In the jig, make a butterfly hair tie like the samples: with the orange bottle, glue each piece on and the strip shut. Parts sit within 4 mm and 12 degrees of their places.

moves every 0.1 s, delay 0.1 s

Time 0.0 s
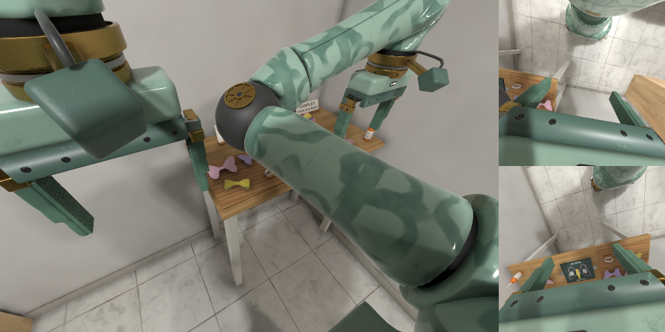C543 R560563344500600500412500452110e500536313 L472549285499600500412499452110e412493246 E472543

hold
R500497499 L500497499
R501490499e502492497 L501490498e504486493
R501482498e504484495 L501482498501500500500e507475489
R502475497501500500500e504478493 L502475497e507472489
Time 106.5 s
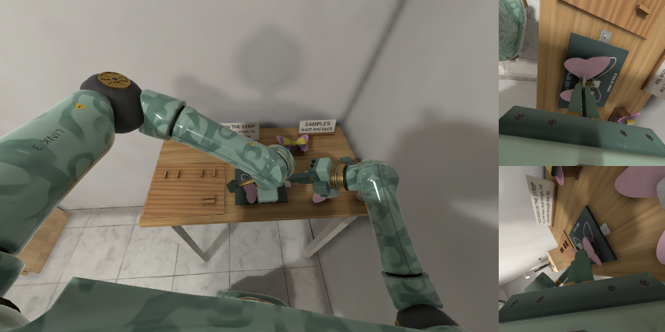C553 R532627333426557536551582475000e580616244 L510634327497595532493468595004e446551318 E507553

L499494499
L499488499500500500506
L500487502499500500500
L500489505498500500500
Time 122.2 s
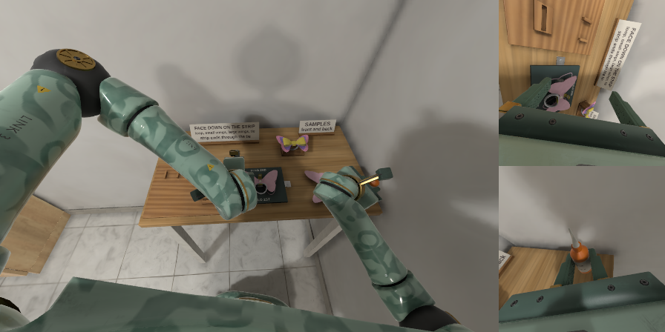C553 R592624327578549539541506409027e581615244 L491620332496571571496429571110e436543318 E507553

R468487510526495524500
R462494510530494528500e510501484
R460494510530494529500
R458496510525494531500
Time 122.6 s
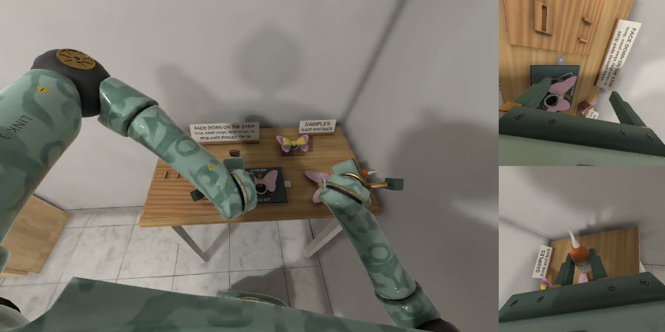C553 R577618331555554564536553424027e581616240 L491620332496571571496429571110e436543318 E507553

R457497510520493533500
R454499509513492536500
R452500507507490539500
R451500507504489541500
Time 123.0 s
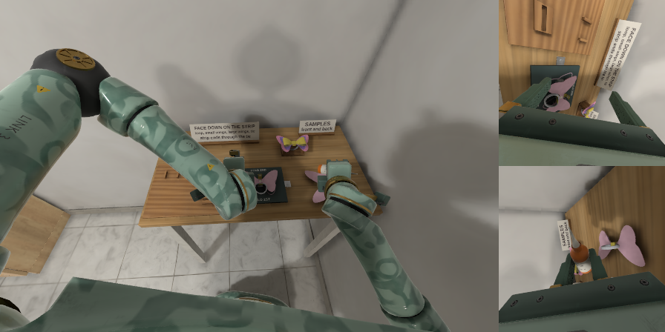C553 R558617335520555581507582443027e582617234 L491620332496571571496429571110e436543318 E507553

R451500507502489541500
R452500506498490539500e503498504
R452501504492491537500e501498511
R453503503484491535500e497498522
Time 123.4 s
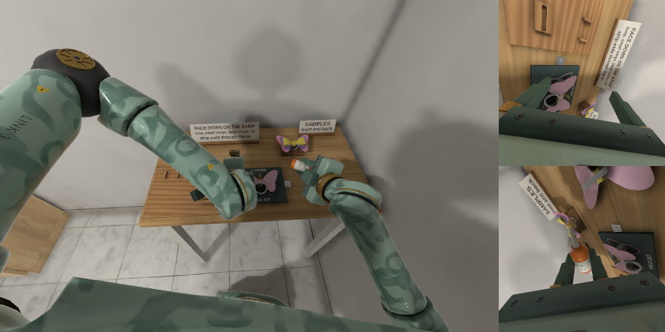C553 R537617338475554581468574441027e581617234 L491620332496571571496429571110e436543318 E507553

R453504502477490533500e494497531
R453504502473489532500e493495534
R454504501473489530500e491494532
R461507500478491526500e490495524
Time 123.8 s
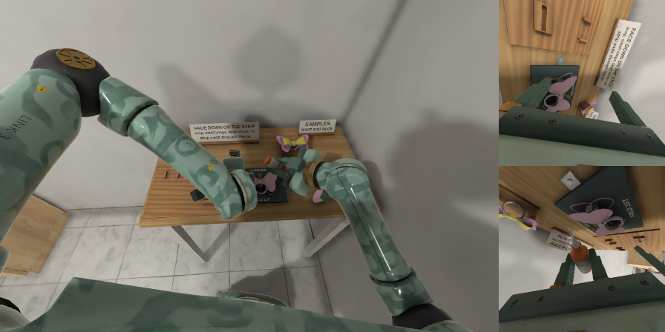C553 R517619339438556555452529417027e579616245 L491620332496571571496429571110e436543318 E507553

R471511500483493519500e490497514
R485513500490496511500
R495514499
R500509499
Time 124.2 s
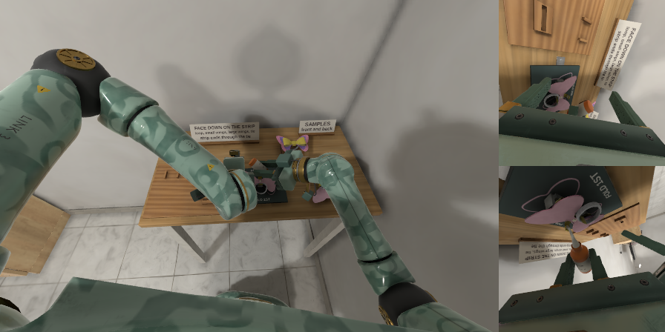C553 R507624339422549538456500410027e574614252 L491620332496571571496429571110e436543318 E507553

hold
R500501500
hold
hold
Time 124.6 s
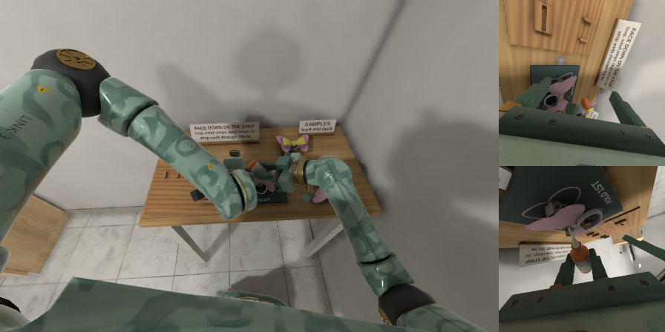C553 R507626339422549538456500410027e574615252 L491620332496571571496429571110e436543318 E507553

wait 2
R490501504
R480503509
R476504512
R477504511
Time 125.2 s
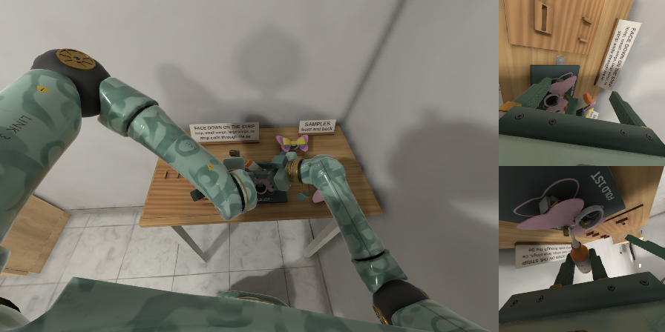C553 R503626341422549538456499410027e571614254 L491620332496571571496429571110e436543318 E507553

R481504509
R485505506
R492506503
R497506501
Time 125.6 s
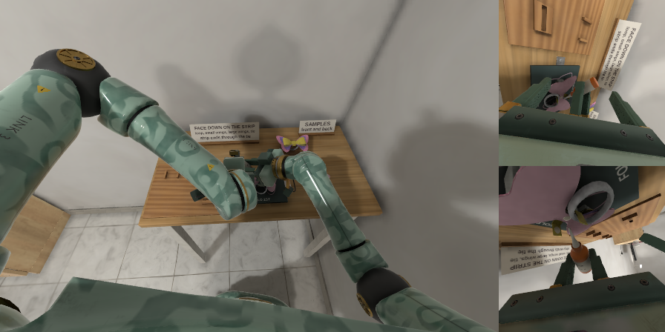C553 R494629345422549538456500410027e564613258 L491620332496571571496429571110e436543318 E507553

R499504500
hold
hold
hold
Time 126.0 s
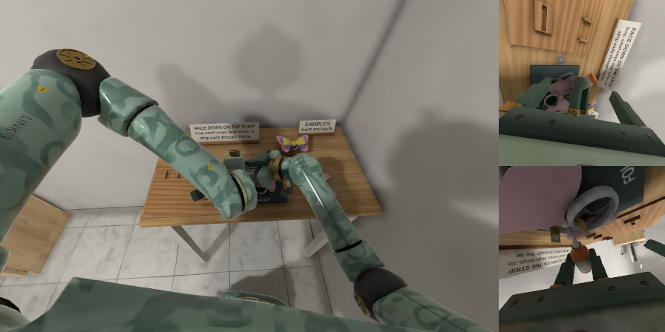C553 R493631346422549538456500410027e564613258 L491620332496571571496429571110e436543318 E507553

hold
hold
hold
R501500499
hold
R500500499
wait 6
R499499500
R498498499
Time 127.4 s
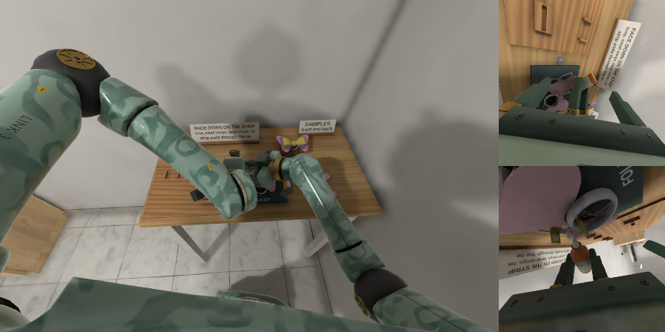C553 R493631345422550538456500410027e564613258 L491620332496571571496429571110e436543318 E507553

R498499499
R498500499
R498500500
Re496501499
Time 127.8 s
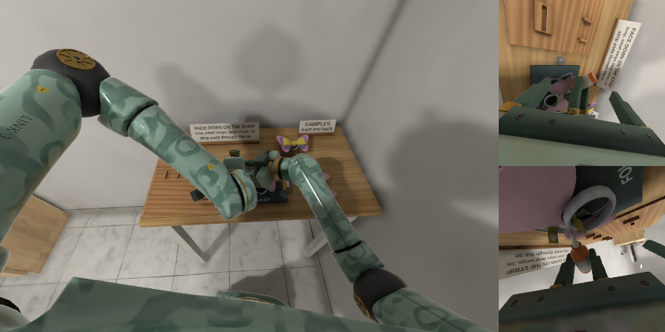C553 R493631345422549538456500410027e563613258 L491620332496571571496429571110e436543318 E507553

hold
hold
hold
hold
hold
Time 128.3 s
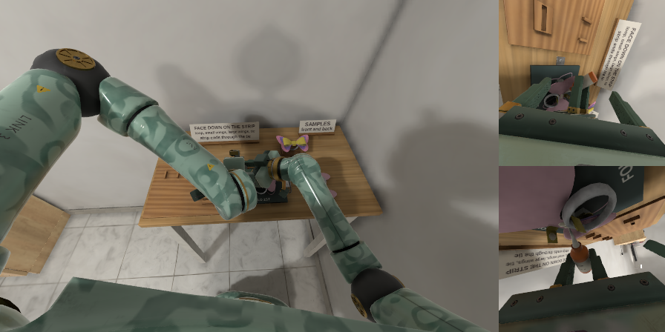C553 R492631345422549538456500410027e562613258 L491620332496571571496429571110e436543318 E507553

R505490501
R512479502
R523474502501500499500
R532476502503501497500
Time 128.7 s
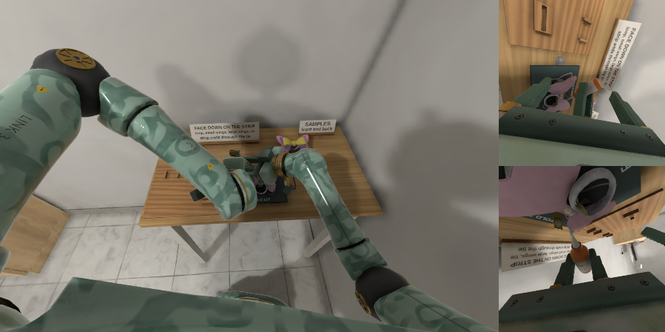C553 R496625346422550539456500410027e564613259 L491620332496571571496429571110e436543318 E507553

R536483499512504487500e520502490
R537491496521508476500e513507478
R537496493525510471500e509510471
R537496493526510470500e507509468
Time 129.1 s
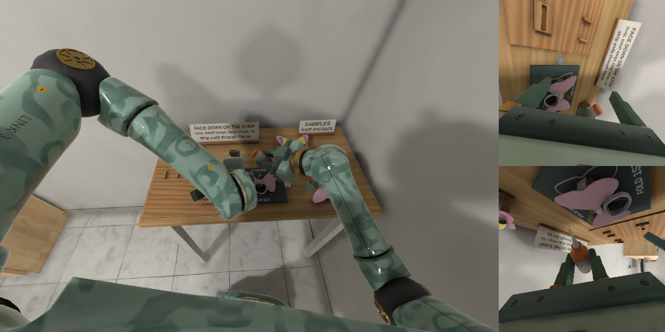C553 R512619345439556556452530417027e573614255 L491620332496571571496429571110e436543318 E507553

R538495493526510470500e506508466
R540495492525510469500e506507466
R545498491515509465500e504504477
R550500490504509462500
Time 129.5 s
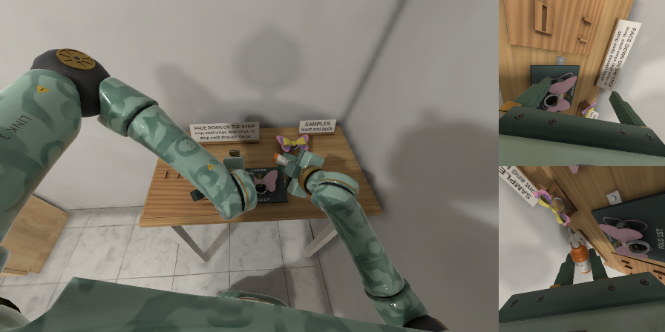C553 R529617342474551582468575442027e577617241 L491620332496571570496429571110e436543318 E507553

R555501489498511460500
R556501489497511460500 L503501499
R555500489496511460500 L515503499
R554500488495511460500 L528505499
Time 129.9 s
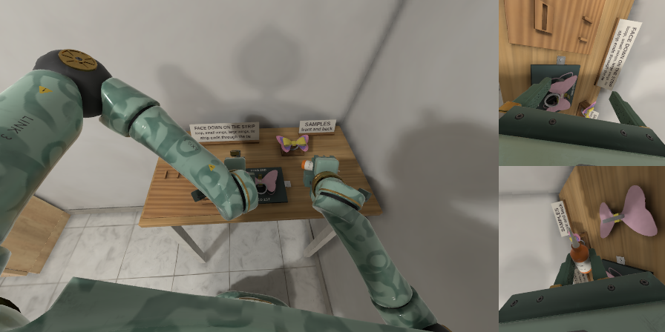C553 R552617338517555582506582444027e579617238 L492620332496571571496429571110e437543318 E507553

R552502487487508464500 L532508500
R549504487477506468500 L528510500
R547505487472506471500 L520512500
R545505486470507471500 L514515501
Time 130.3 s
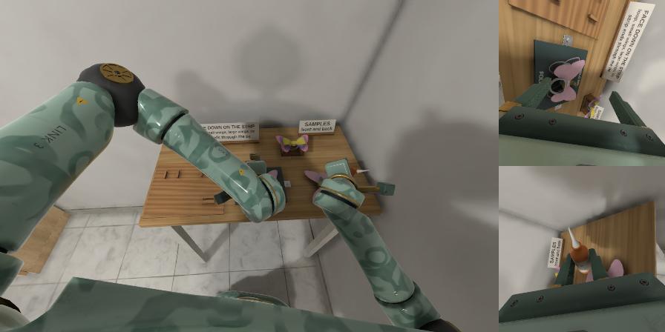C553 R574618333553553566537555425027e581616240 L504624332496571571496429571110e448548318 E507553

R543506486470507472500 L509513501
R539509487471506473500 L506510500
R526522490481504482500 L503506500
R514533495492502493500
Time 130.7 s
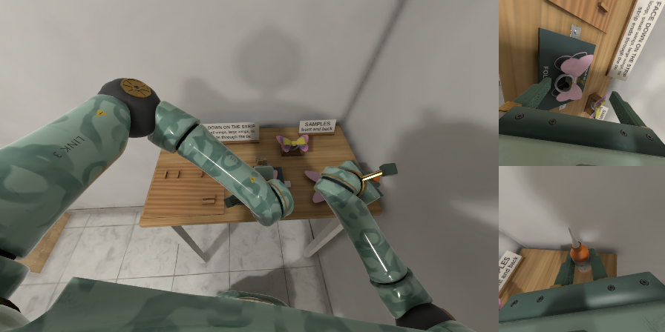C553 R592622328579548538541505409027e580615245 L508629333496571571496429571110e452552317 E507553

R505532497
R501523499499499500500e507499498 L500499500
R499516500e505498500
R500511500500500500500e502499500
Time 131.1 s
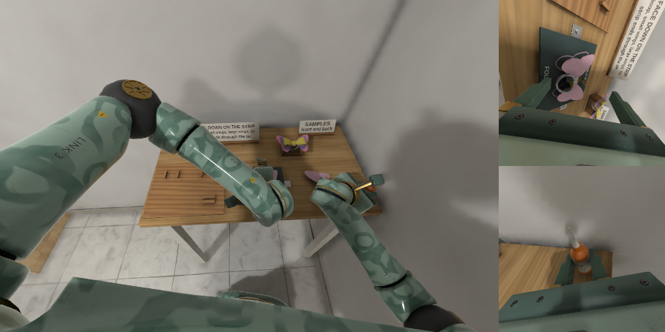C553 R594634327581547536541500409027e583615243 L508630333496571571496429571110e453553317 E507553

R499508499
R499507499 L500500499
R500504500
hold
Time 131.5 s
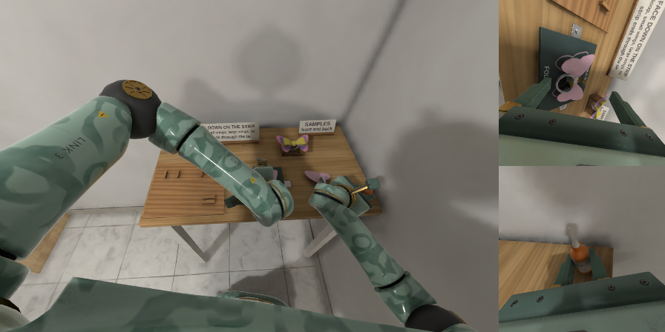C553 R594638327581547536540500408027e583615243 L508630333496571571496429571110e453553317 E507553

hold
R500500500500500500521 L501503504
L502507508
L502506509
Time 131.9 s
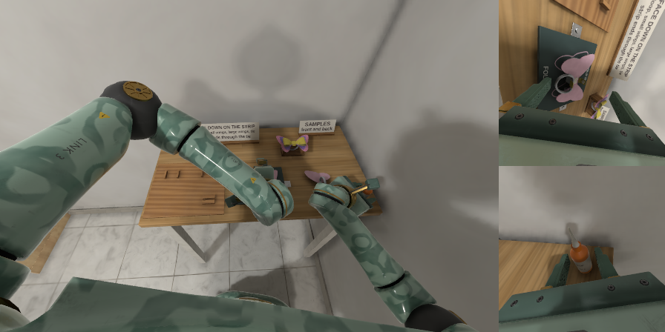C553 R594638327581547536540500408048e583615243 L509631334496571571496429571110e453553317 E507553

L500503508
L500499507498500500500
L500497506496500500500
L500496505494500499500
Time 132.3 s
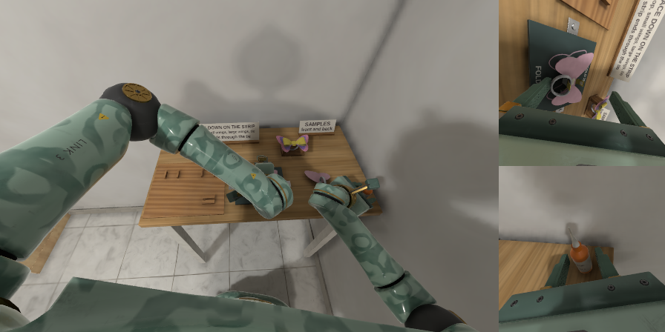C553 R594638327581547536540500409048e583615243 L509632338496572569496431572110e452554317 E507553

L499495504493500499500e494491502
L499494504493500500500e494489502
L500494505493500500500
L500495506493500500500
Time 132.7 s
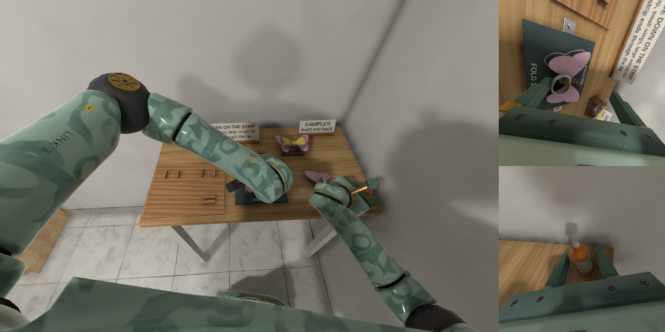C553 R594638327581547536540500408048e583615243 L508630340496579561496438579110e449551318 E507553

L500496507494500499500
L500497507494500499500
L500497506494500499500
L500497505495501500500
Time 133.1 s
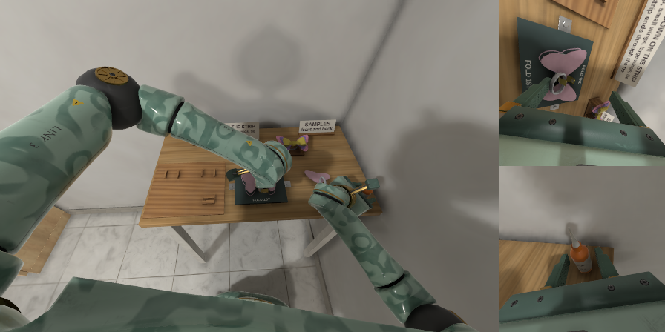C553 R594638327581547536540500409048e583615243 L509628343497584554495446584110e446549318 E507553

L500498505496501500500
hold
hold
hold
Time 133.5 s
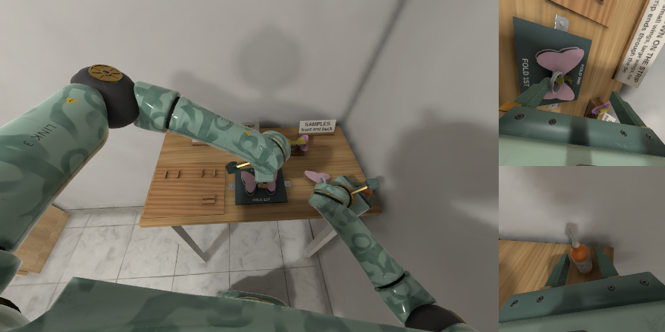C553 R594638327581547536540500409048e583615243 L509628344497587549496451587110e445548318 E507553

L499499500
hold
hold
hold
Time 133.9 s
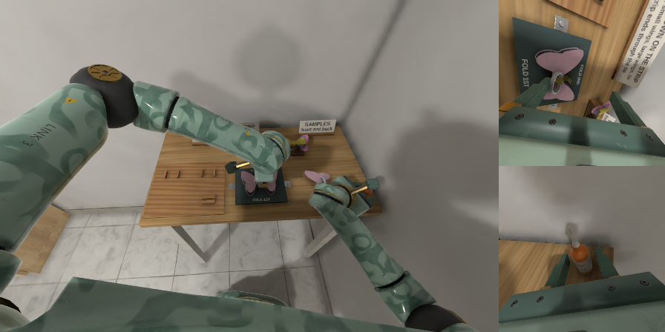C553 R594638327581547536540500409048e583615243 L508628344497587549496450587110e445548318 E507553

L500500503499499500500
L500500506498499500500
L499500507498500500500
L499500507498500500500
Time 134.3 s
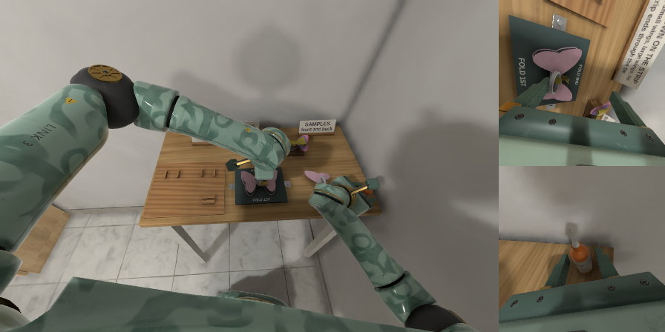C553 R594638327581547536540500409048e583615243 L508628346497588548495452588110e445548318 E507553

L499500508
L500502507
L499504506
L499504505
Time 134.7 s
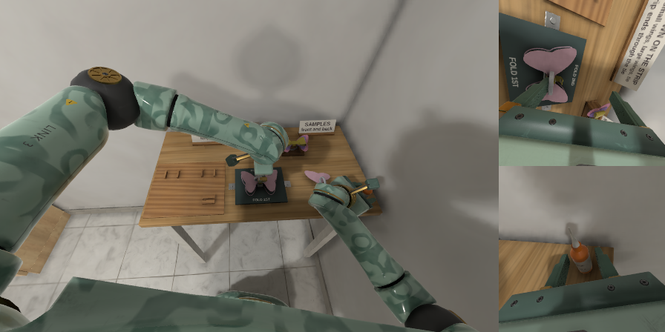C553 R594638327581547536540500409048e583615243 L508629349497589546495453588110e444549318 E507553

L499503503
L500503501
hold
L500502500
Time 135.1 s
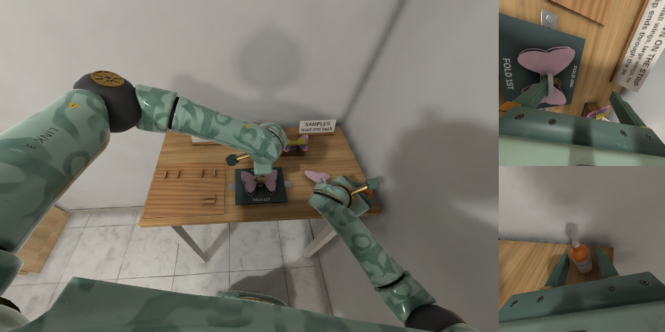C553 R594638327581547536540500409048e583615243 L508630351497588547495453588110e444551318 E507553

hold
hold
hold
R492493496
R484484492
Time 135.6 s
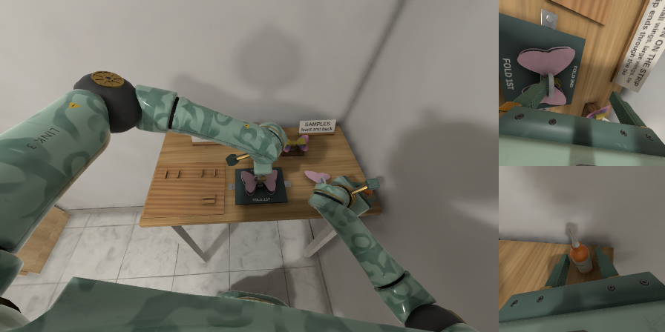C553 R594638327581547536540500408048e583615243 L508631351497589546495454588110e444551318 E507553

R480477491
R482473492
R487471495
R492473497
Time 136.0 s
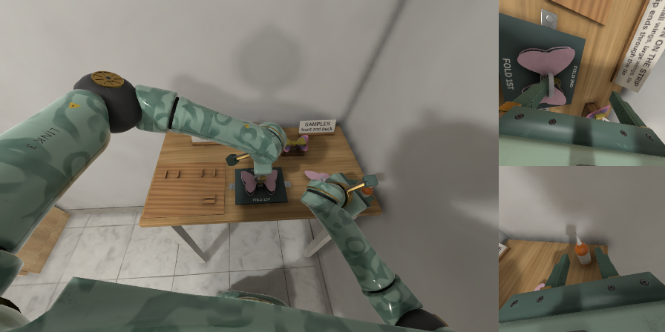C553 R586627323581547536541500409048e577617242 L508631351497589546495454588110e444551318 E507553

R496479498
R498487499
R499493499
hold
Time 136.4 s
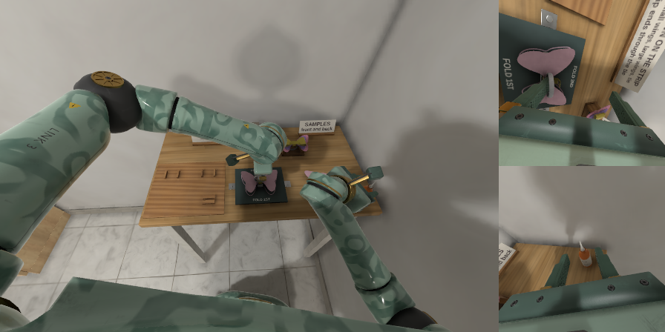C553 R584620323581547536541500409048e573617243 L508631351497589546495454588110e444551318 E507553

hold
hold
R493502503500495506496
R486504506500490513500
R482505507499486518496
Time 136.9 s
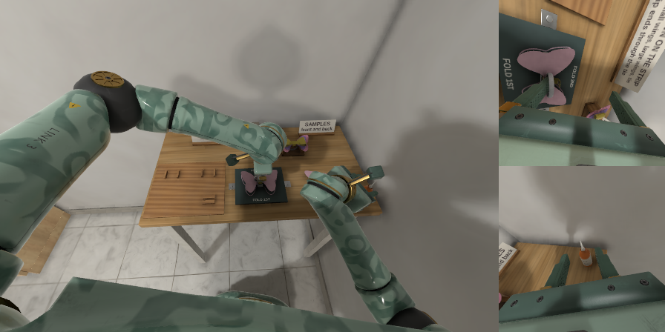C553 R583620323578550538543501410044e573617243 L508631351497589546495454589110e444551318 E507553

R479505507499484520500e511500496
R476505507499483521496e512499496
R476505507499483521500
R475505507499483521496
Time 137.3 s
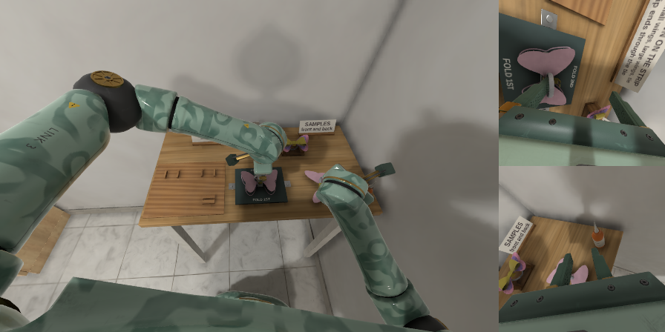C553 R574622326551569552560515421036e577617241 L508630351497589546495454589110e444551318 E507553

R475504507499483521500
R475503506499483522496
R476502506500483522500
R475502505500483521496
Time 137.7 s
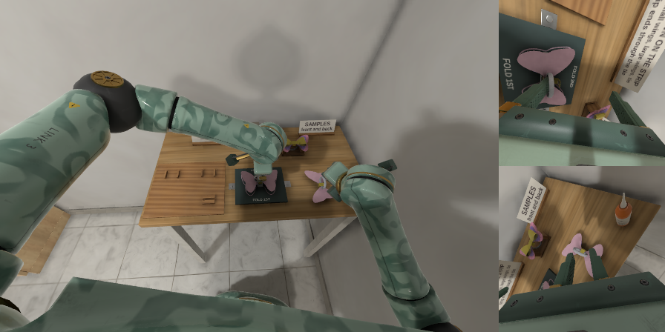C553 R563624329513580558570534438028e582616240 L508630351497589546495454588110e444551318 E507553

R475502504499483521500
R476501504499483521496e512496500
R476500504499483522500e508497501
R476500504499483522496e505497503
